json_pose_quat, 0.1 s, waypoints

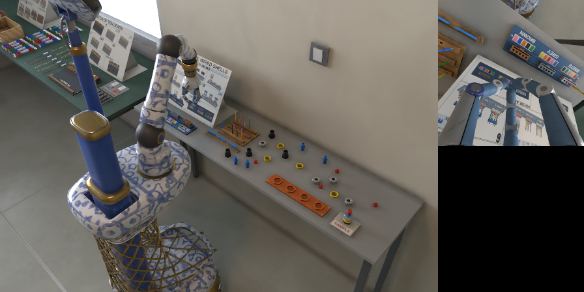R 474 218 914, 0 0 -100, 1 100 0, 13, tips 0 -15 147, 12 7 147, -13 8 147. Base. Camera -623 -1099 2099, 52 55 -66, 70 -72 -4
{"arm": {"position": [0.474, 0.218, 0.914], "rotation": [0.000, -0.005, -1.000, -0.002], "gripper": 0.013, "thumb": [0.000, -0.015, 0.147], "index": [0.012, 0.007, 0.147], "middle": [-0.013, 0.008, 0.147]}, "base": [0.000, 0.000, 0.000]}

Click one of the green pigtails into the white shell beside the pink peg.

{"arm": {"position": [0.497, 0.117, 0.914], "rotation": [-0.001, -0.006, -1.000, 0.003], "thumb": [0.000, -0.014, 0.146], "middle": [-0.012, 0.007, 0.146]}}
